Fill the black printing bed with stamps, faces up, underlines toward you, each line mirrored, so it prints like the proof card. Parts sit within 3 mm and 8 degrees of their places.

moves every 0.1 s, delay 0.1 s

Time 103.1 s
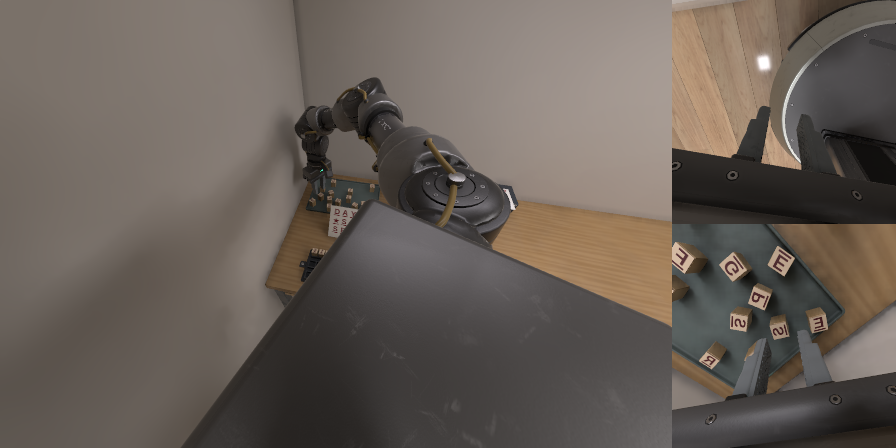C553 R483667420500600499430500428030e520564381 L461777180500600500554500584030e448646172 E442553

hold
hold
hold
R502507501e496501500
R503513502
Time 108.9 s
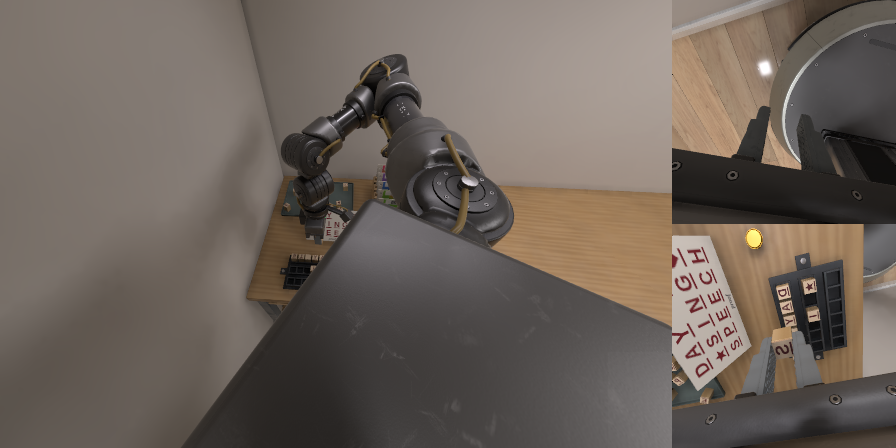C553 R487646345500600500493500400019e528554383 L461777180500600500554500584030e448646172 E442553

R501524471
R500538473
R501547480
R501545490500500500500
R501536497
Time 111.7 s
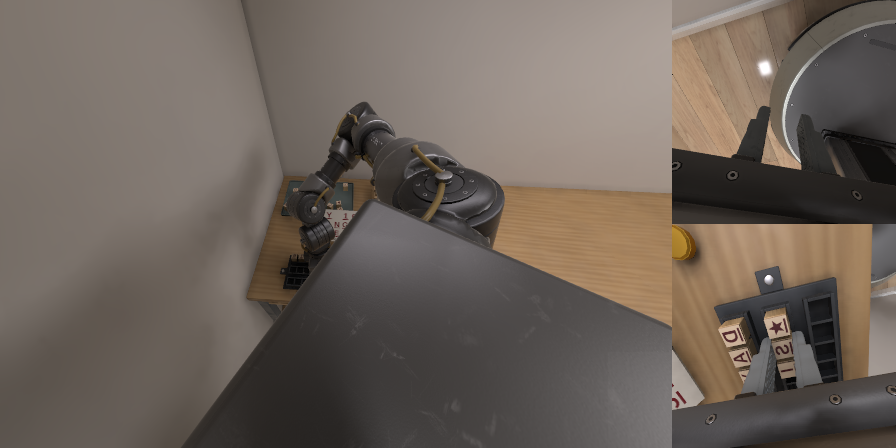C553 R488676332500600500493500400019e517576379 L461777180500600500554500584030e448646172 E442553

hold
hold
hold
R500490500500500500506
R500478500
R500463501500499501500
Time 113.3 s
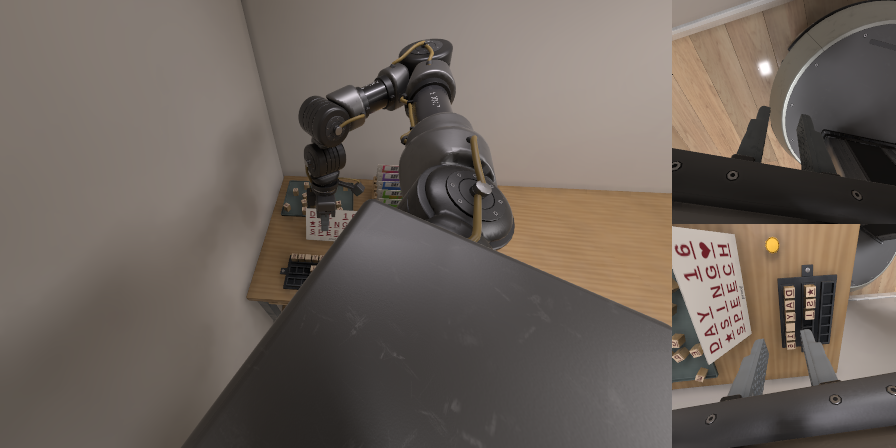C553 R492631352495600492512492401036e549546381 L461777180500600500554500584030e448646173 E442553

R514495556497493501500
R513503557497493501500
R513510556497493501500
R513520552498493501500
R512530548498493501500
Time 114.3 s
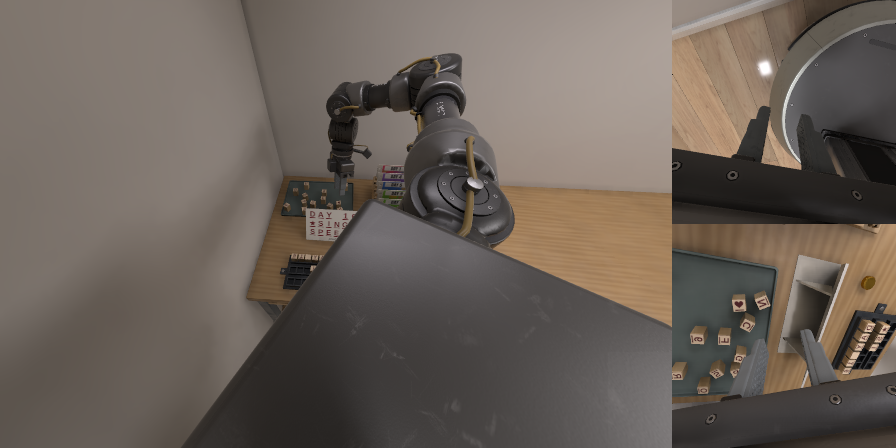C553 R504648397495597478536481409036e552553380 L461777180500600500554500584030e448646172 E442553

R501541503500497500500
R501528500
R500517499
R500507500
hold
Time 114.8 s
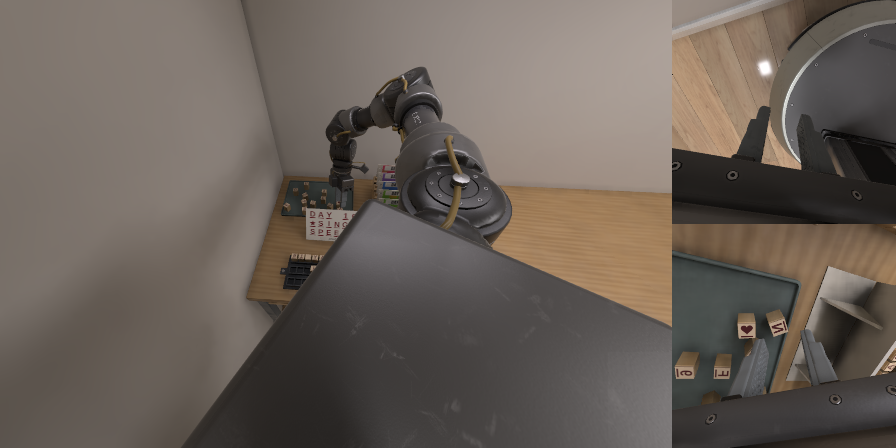C553 R505666399496597475540479411036e543560382 L461777180500600500554500584030e448646172 E442553

hold
hold
R500501499500500500490
R499502498
R499504497500499500500
R499505498500498500500
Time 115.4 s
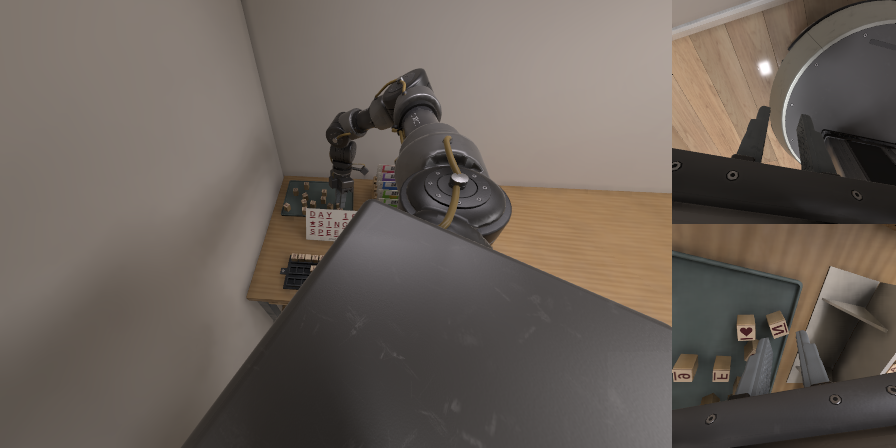C553 R505667399496597476540479411026e543560382 L461777180500600500554500584030e448646172 E442553

R500506498
R500506499
R500506499
R500506500
R500506499
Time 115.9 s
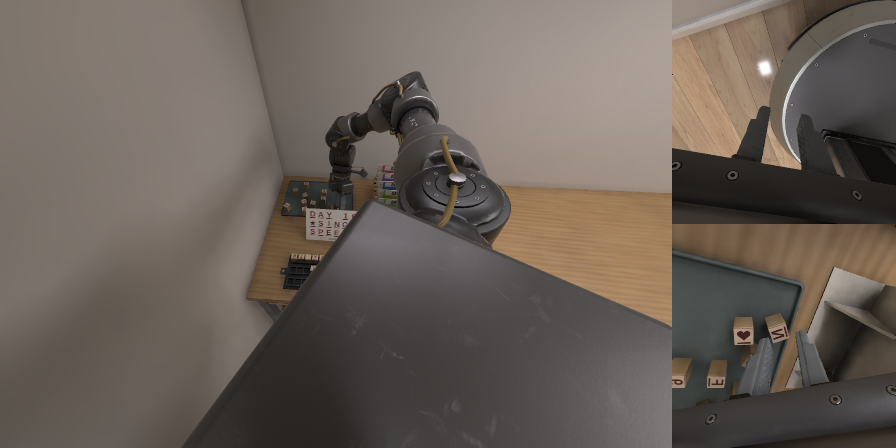C553 R504670398496597476542479412026e542562382 L461777180500600500554500584030e448646172 E442553

R500506499
R500506500
R500506500
R500506500
R500506500
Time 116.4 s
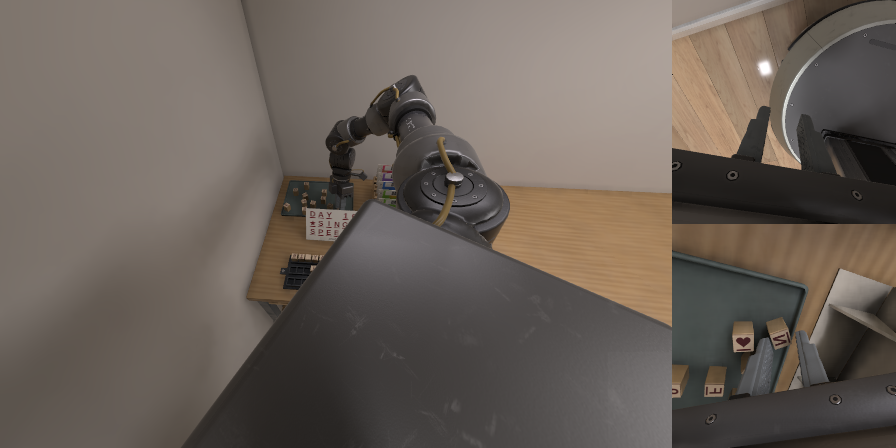C553 R504673398497597476542479412026e540564382 L461777180500600500554500584030e448646172 E442553

R500506500
R500506500
R500505500
R500503500
hold
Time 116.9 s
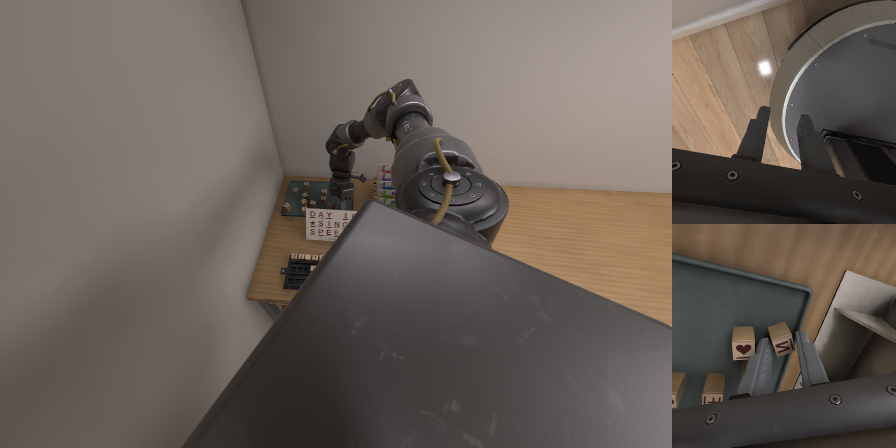C553 R505676398497597476542479412026e539565382 L461777180500600500554500584030e448646172 E442553

R500501500
hold
hold
hold
R500499499500499500483
hold
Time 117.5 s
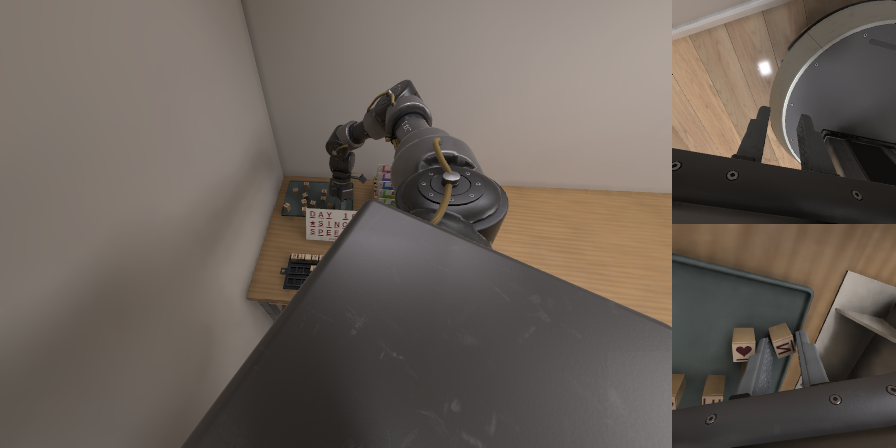C553 R504676398497597476542479412026e539566381 L461777180500600500554500584030e448646172 E442553

hold
hold
hold
hold
R500493500
R500486500
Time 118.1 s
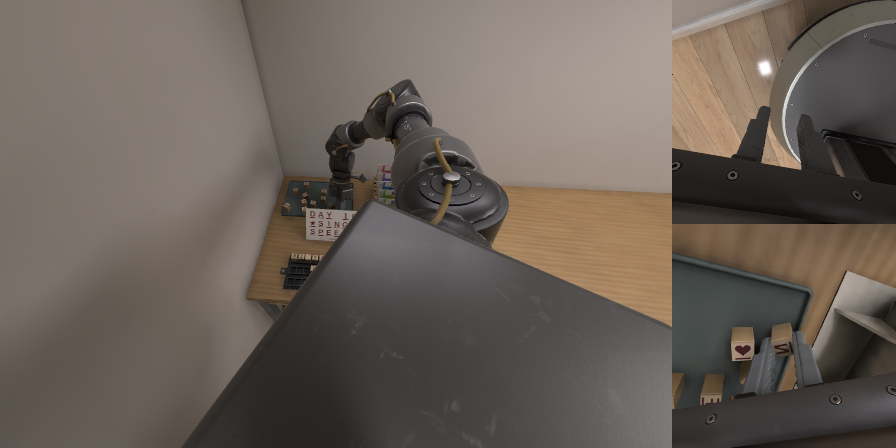C553 R505676398497597475543479412019e539566382 L461777180500600500554500584030e448646172 E442553

R500478500
R500472499500501500500
R499460499501502501500
R498449497501504501500
R497441494501505501500e528474496
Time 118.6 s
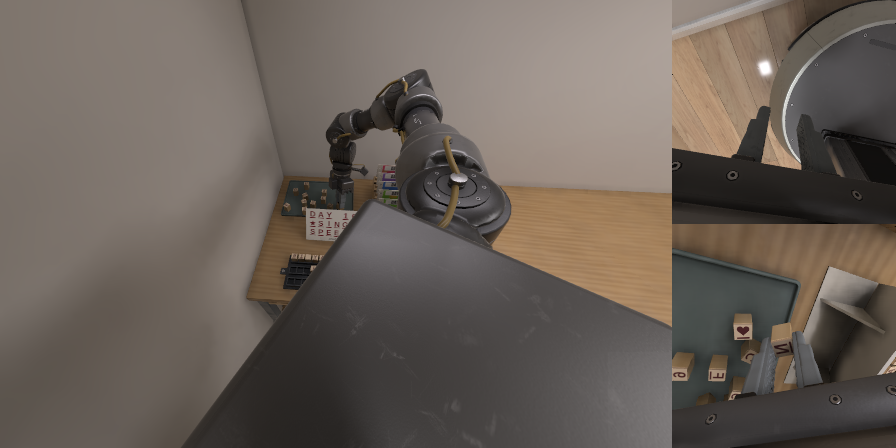C553 R504664398496597476542480411019e545560381 L461777180500600500554500584030e448646172 E442553

R495440489502507501500
R492442483502507501500
R489444476502507500500
R486451468502507500500
R482458461502508500500
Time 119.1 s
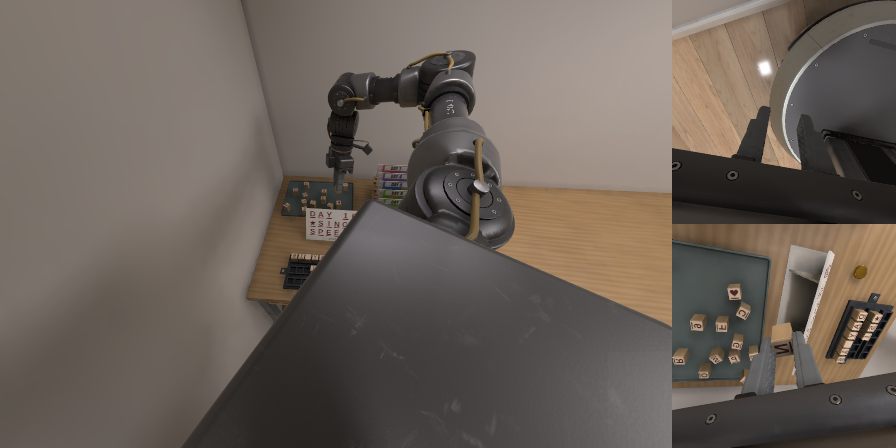C553 R501636392491598481532485407019e559550379 L461777180500600500554500584030e448646172 E442553

R479468453502508501500
R476477448502508501500
R475488444502507501500e485491504
R474496443502507500500e473488507
R474506442502508500500
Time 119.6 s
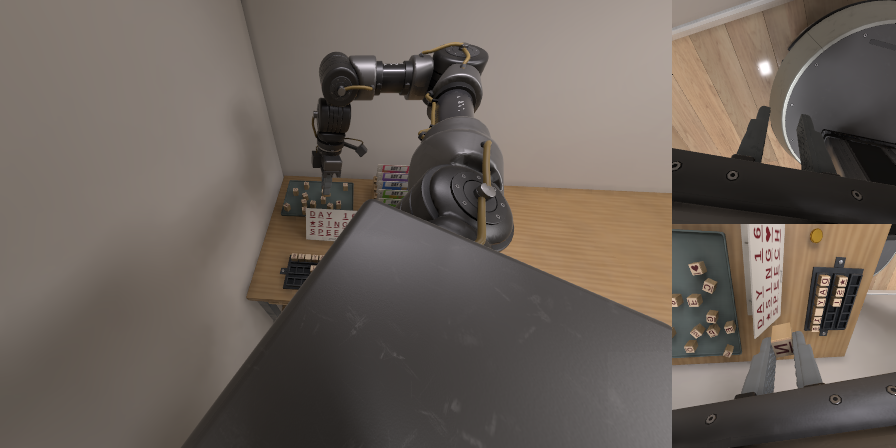C553 R491621370488599488520490402019e559547378 L461777180500600500554500584030e448646172 E442553

R474515444501508500500
R476525448501507501500
R479535453502507501500
R483546460502508501500
R487552469502508500500
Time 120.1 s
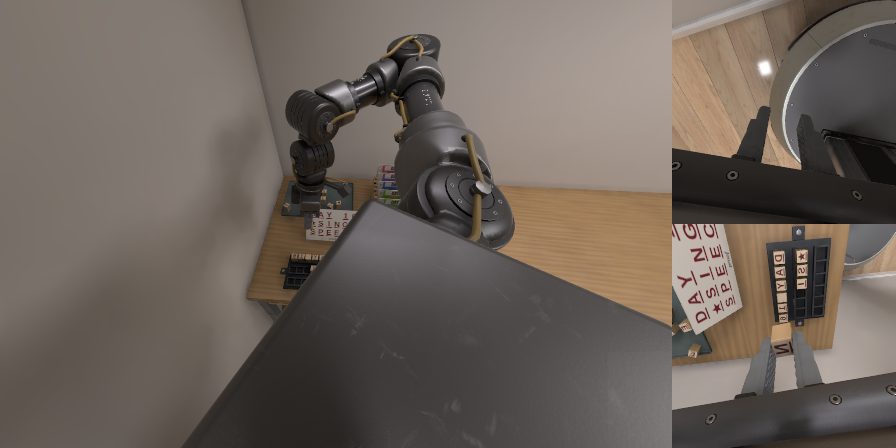C553 R480630344487599494507495400019e536546383 L461777180500600500554500584030e448646172 E442553

R491557478502508500500e455536496
R494559485503507500500e465540495
R496559491502506501500e479541492
R498554495502504501500
R500543498
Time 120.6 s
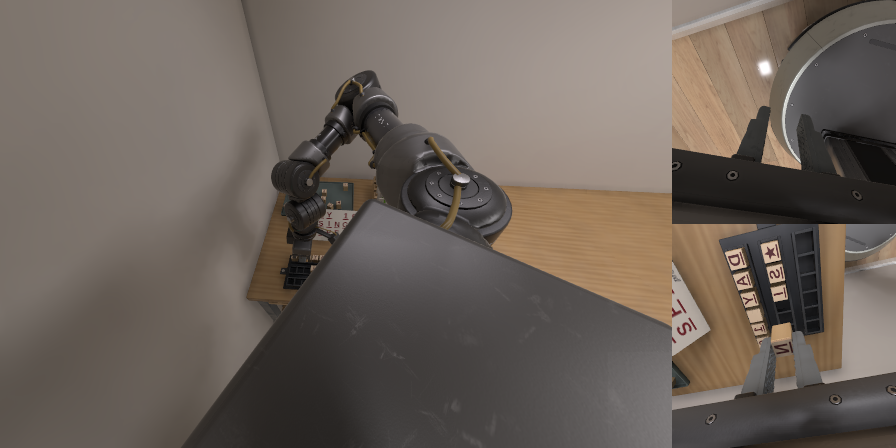C553 R475657334486599500495499400019e515563381 L461777180500600500554500584030e449646172 E442553

R501531499500501500500
R501518500
R500510499
R500504499
hold
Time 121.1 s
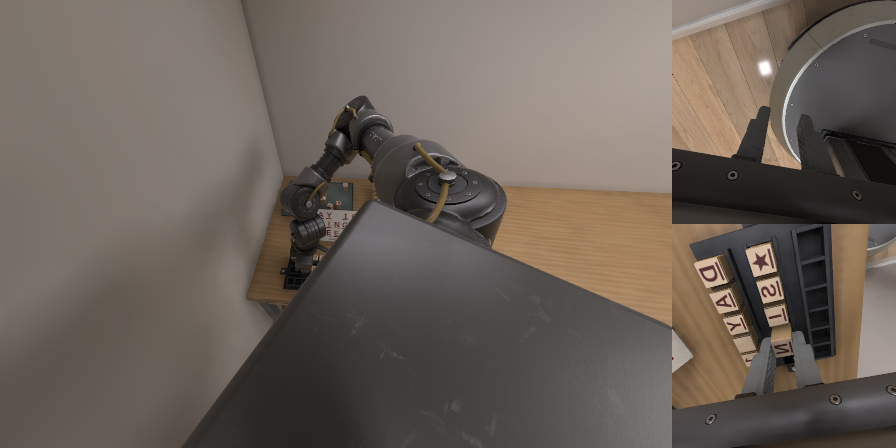C553 R475671333486599501493500400019e515573379 L461777180500600500554500584030e449646173 E442553

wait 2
R500502500
R500503500
R501505500
R501505500
R500506500
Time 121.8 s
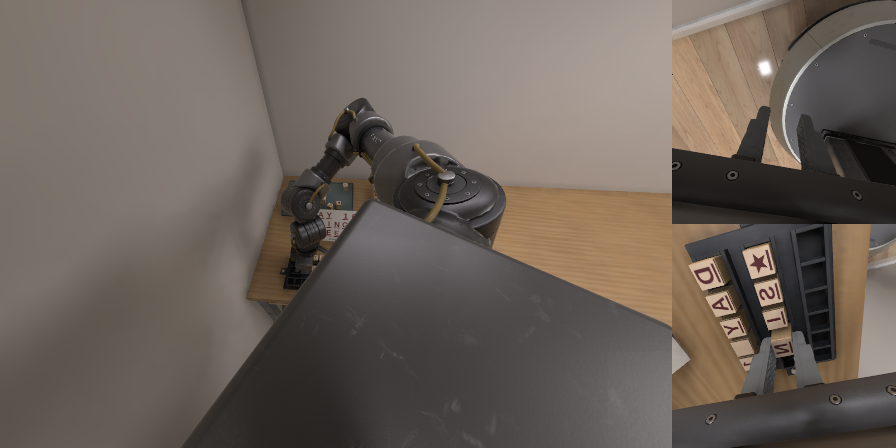C553 R475673333486599501493500400019e515574379 L461777180500600500554500584030e449646173 E442553

R500507500
R500506500
R500505500
R500503500
hold
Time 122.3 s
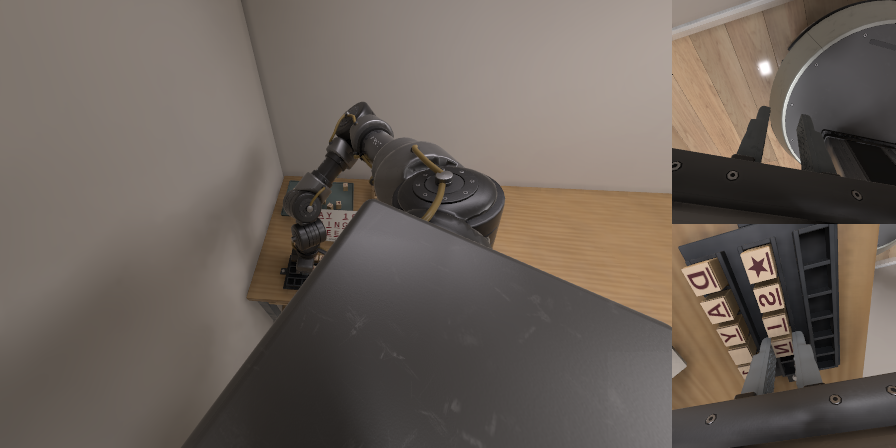C553 R475676333486599501493500400019e516576378 L461777180500600500554500584030e449646173 E442553

hold
R500501500500500500511
hold
hold
hold
hold
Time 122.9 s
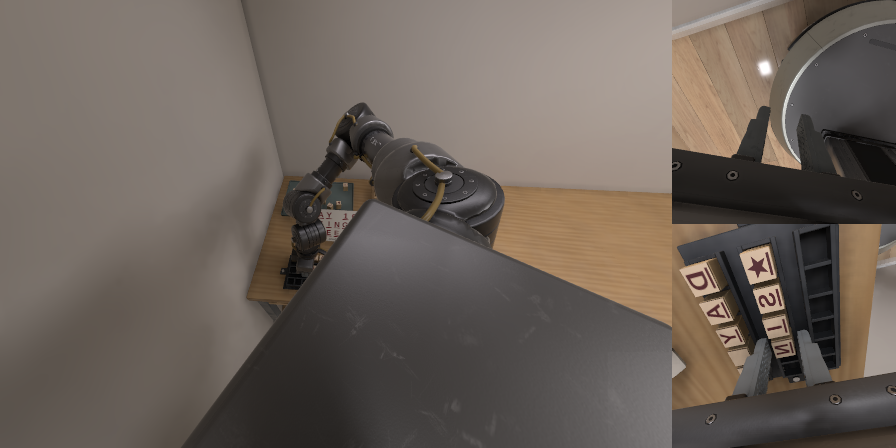C553 R475676334486599501493500400030e516577378 L461777180500600500554500584030e449646173 E442553

hold
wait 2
R500489500
R500476500
R500461503500501500500
R500453508500502499500e499463507
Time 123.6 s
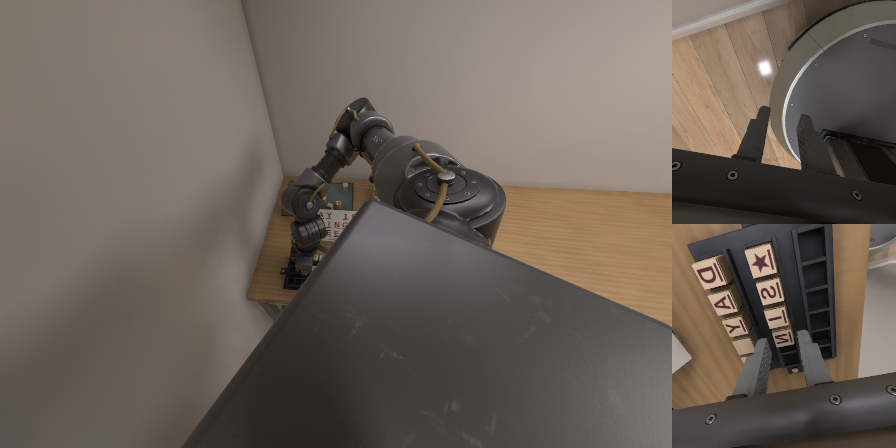C553 R475670333486599501493500400030e516574379 L461777180500600500554500584030e449646173 E442553

R500449520500502498500
R500451531500503497500
R501459543500503497500
R501468551500504497500
R501479557499504497500
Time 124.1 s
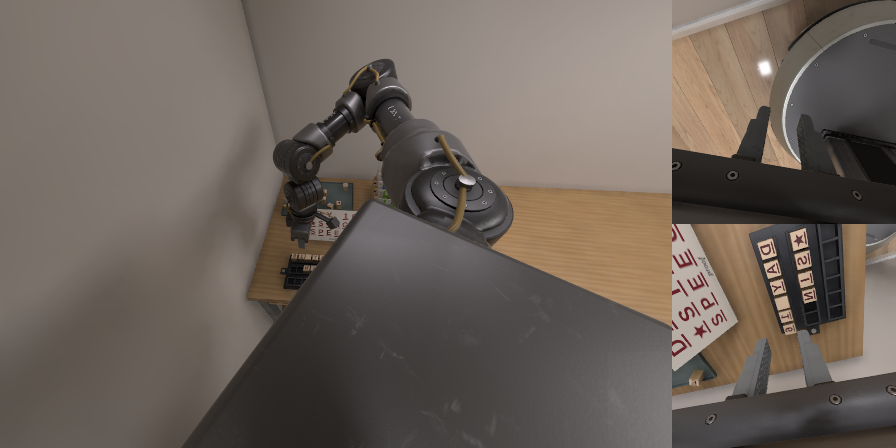C553 R475647347489599502488500401030e523556383 L461777180500600500554500584030e449646173 E442553

R500486560499503497500
R500493561500503497500
R500497562500503497500e509495499
R501503561500503497500e501496500
R500507562500503497500
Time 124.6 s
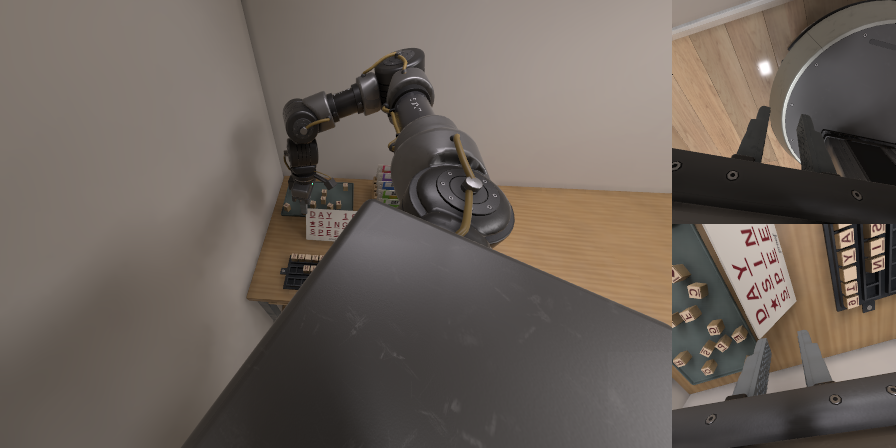C553 R475642377494600500483499402030e535551383 L461777180500600500554500584030e449646173 E442553

R500516559501504497500
R500524555501504498500
R501536548501503498500
R501544537500503497500
R500546522
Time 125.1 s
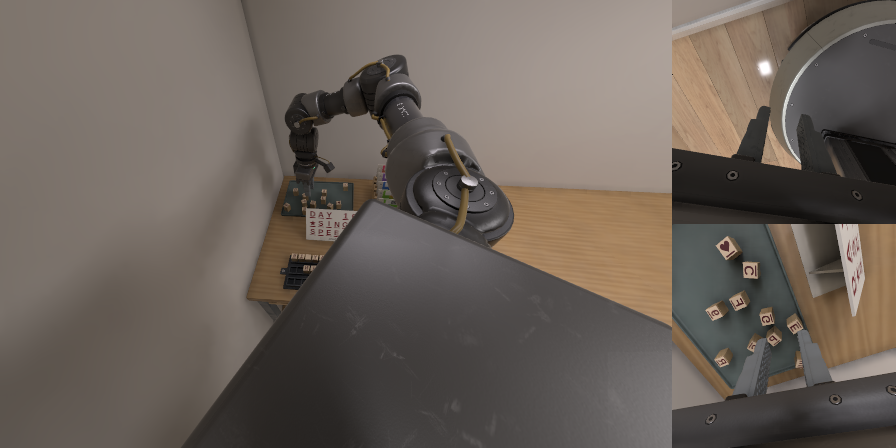C553 R476653404498600500477499403030e528554383 L461777180500600500554500584030e448646172 E442553

R499540510
R500528502
R500517499
R500507499e496502500
hold
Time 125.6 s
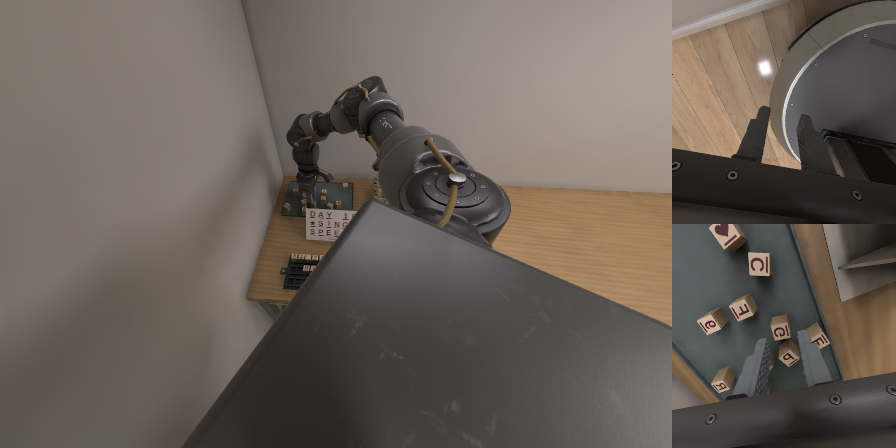C553 R476668408500600500476500403030e520564382 L461777180500600500554500584030e448646172 E442553

hold
R500500500
hold
R502504500
R503510501
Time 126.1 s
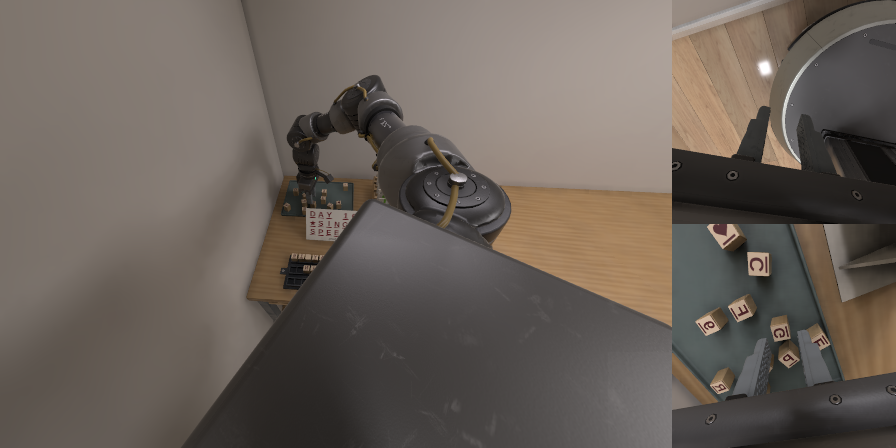C553 R476668408500600500476500403030e519563382 L461777180500600500554500584030e448646172 E442553

R503516502
R501519501
R500517500
R500510500
R500504500500501500479
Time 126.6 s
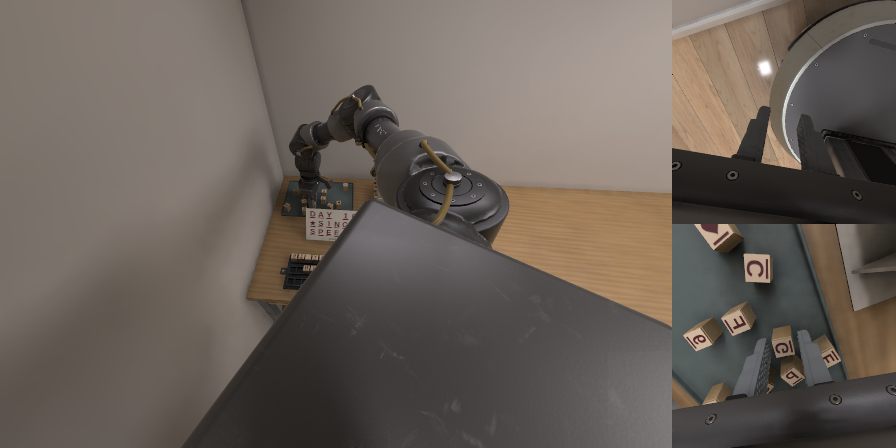C553 R477676408500600500476500403030e518568380 L461777180500600500554500584030e448646172 E442553

hold
R500501499
hold
R500501500
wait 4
R500494500
R500487500
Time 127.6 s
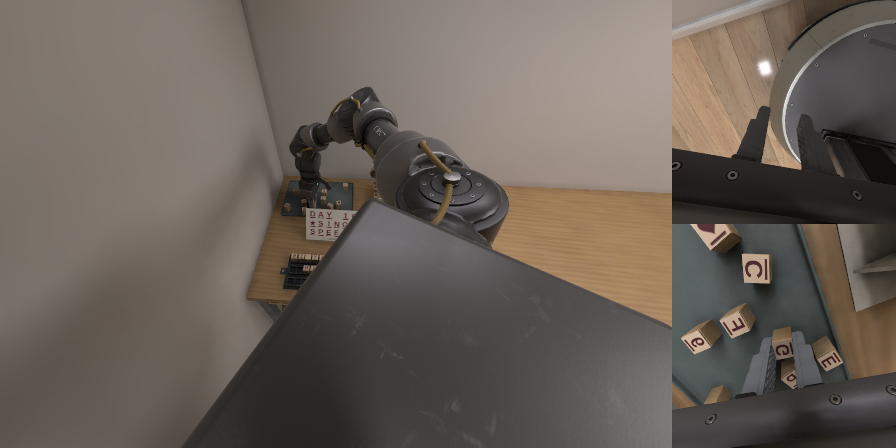C553 R477676409500600500475500403019e517569381 L461777180500600500554500584030e448646172 E442553

R500478500
R500471499
R500461497500499500500
R499453494500498500500e515470504
R498449487500498500500e517469503
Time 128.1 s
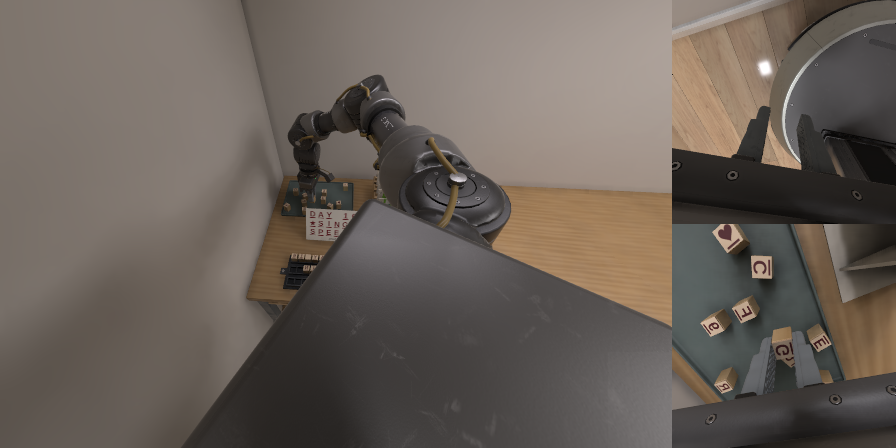C553 R477665408500600500475500403019e522562382 L461777180500600500554500584030e448646172 E442553

R498449478500497499500e516470502
R497454467500497499500
R497462458499497499500
R496472451499497499500
R495480447499497500500e502487499
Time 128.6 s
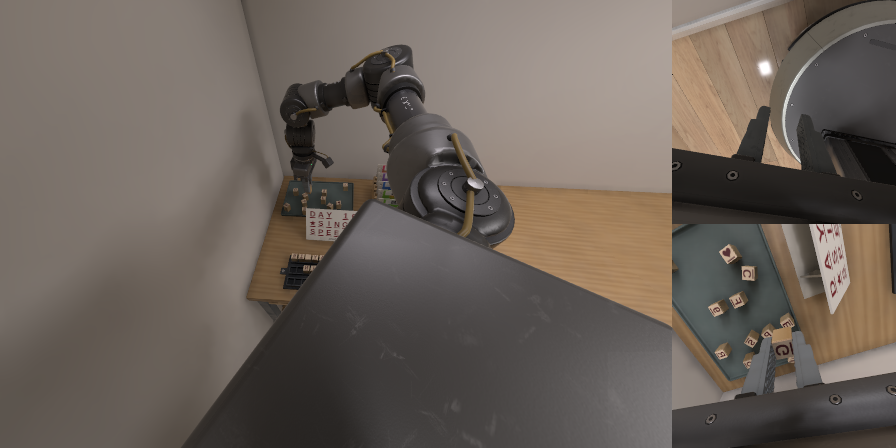C553 R476642396500600501480501402019e530549383 L461777180500600500554500584030e448646172 E442553

R495488444499497500500e495486499
R494493442499497500500e488490499
R494498441499497499500e483496500
R494503442499497499500e475500499
R495509443499497500500
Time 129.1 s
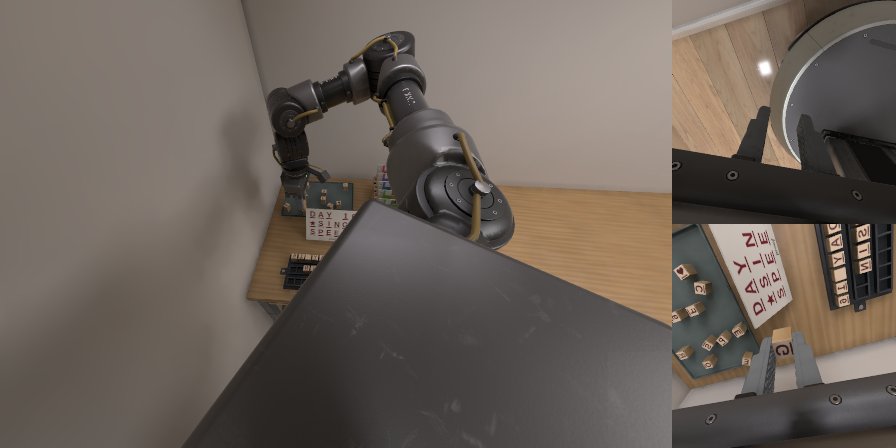C553 R473636369500600501485501401019e527544383 L461777180500600500554500584030e448646172 E442553

R495514444499497500500
R496522447500497500500
R496530452500497500500
R496540460499497500500
R497547470499497500500
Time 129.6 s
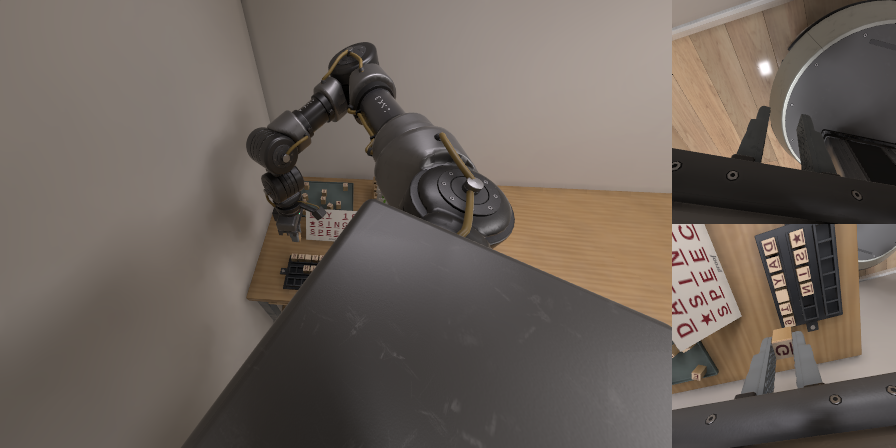C553 R470644343500600501490501400019e509550381 L461777180500600500554500584030e449646173 E442553

R498550482
R500547491
R501538496500499500500
R500528498
R499517500
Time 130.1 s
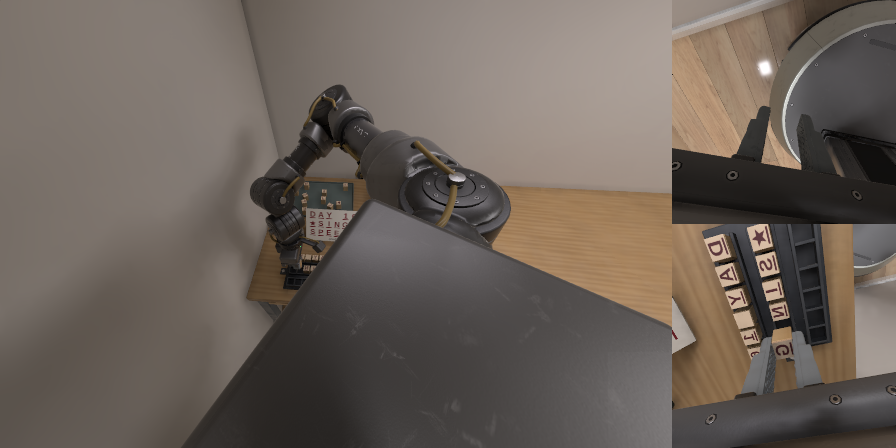C553 R470667334501600500493500400019e501568377 L461777180500600500554500584030e449646172 E442553

R500509500
R500503500
hold
R500500500
hold
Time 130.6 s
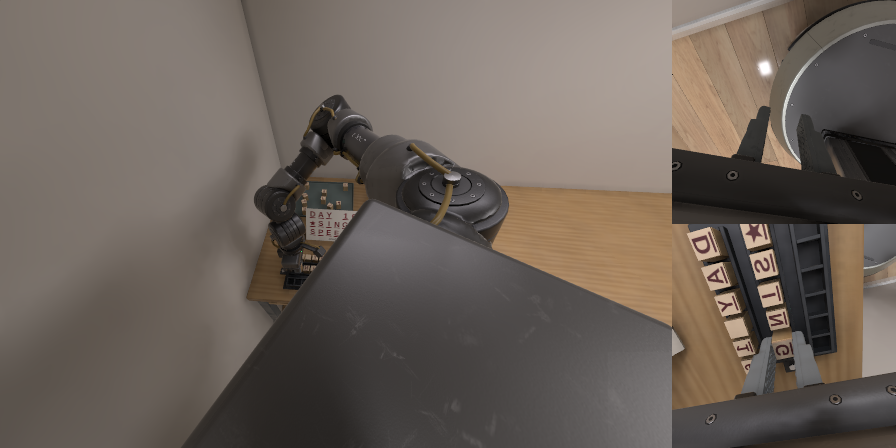C553 R470672334501600500494500400019e501571376 L461777180500600500554500584030e449646173 E442553

hold
R500500500
R500501501
R500503501
R500505500
R500506500
R500506500
R500500500
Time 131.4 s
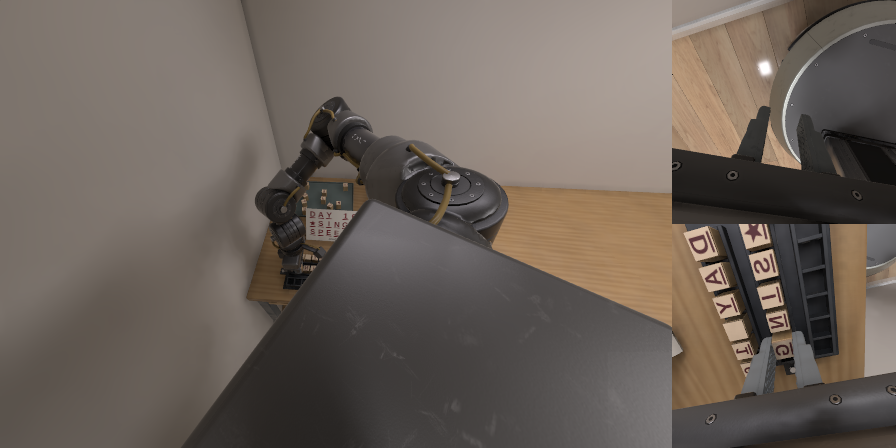C553 R469673334501600500494500400019e501572376 L461777180500600500554500584030e449646173 E442553

hold
hold
hold
hold
hold
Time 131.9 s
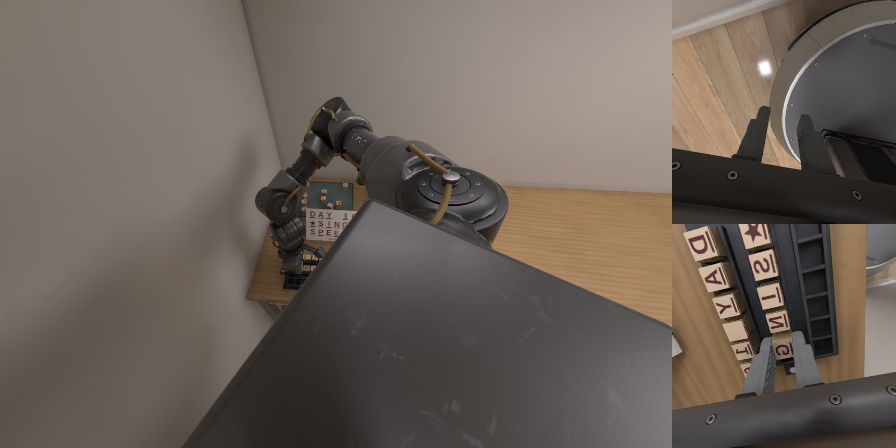C553 R470673334501600500494500400019e501572376 L461777180500600500554500584030e449646173 E442553

hold
R499502501
R499503501
R499505501
R499507501
R499508500
R499505500
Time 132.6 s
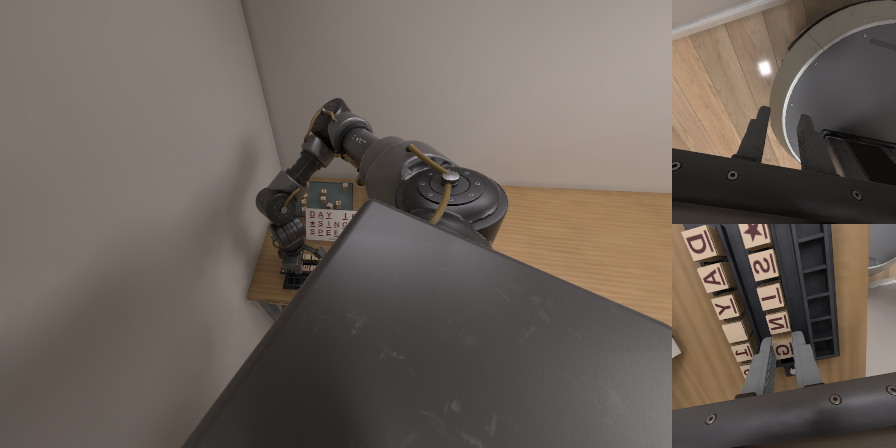C553 R469674334501600500494500400019e501573376 L461777180500600500554500584030e449646173 E442553

R499503500
hold
hold
R499501500500500501511
hold
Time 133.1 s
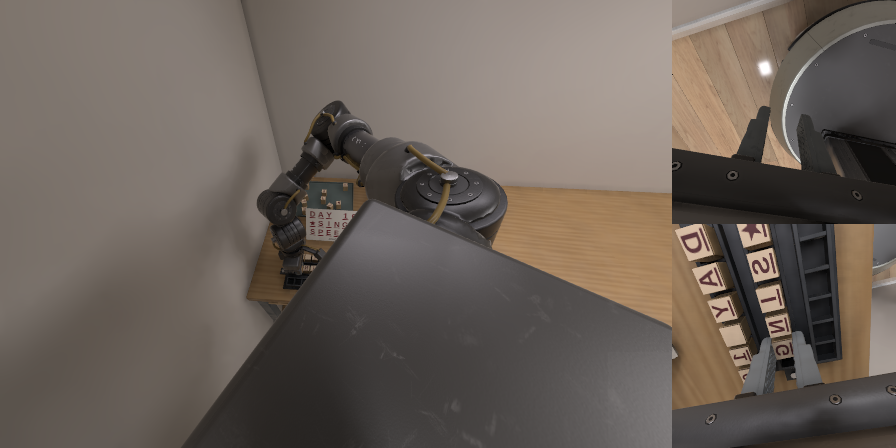C553 R470676334501600500494500400019e501574376 L461777180500600500554500584030e449646173 E442553

hold
R499500500
hold
hold
hold
R500490500
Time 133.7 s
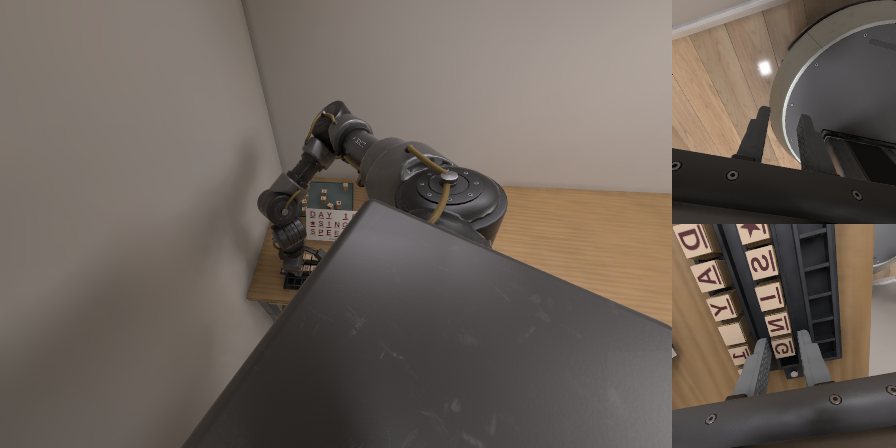C553 R469676334500600500494500400030e501574376 L461777180500600500554500584030e449646173 E442553

R500479500500499500500
R500465503500493499500
R501457508500485498500
R500453520500474498500e509460508
R500455531501466498500
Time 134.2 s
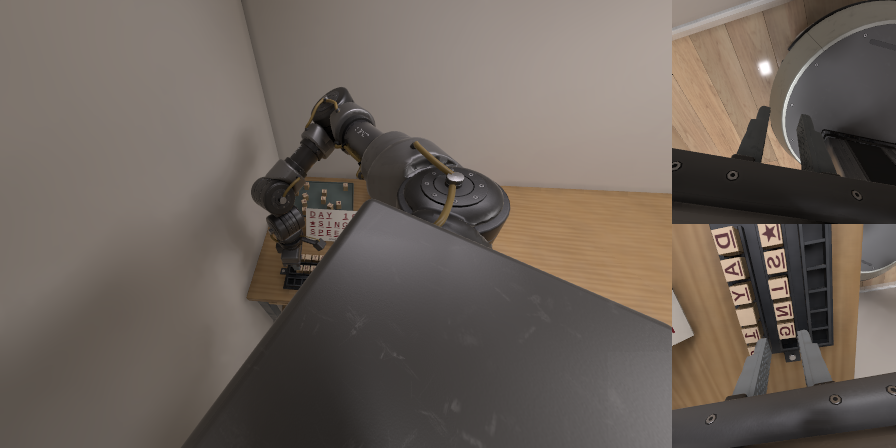C553 R469664335501600500503500400030e502566378 L461777180500600500554500584030e449646173 E442553

R500462543501461497500
R500471550501460497500
R499480555501460497500
R499486557502460498500
R499491558503460498500e518488503
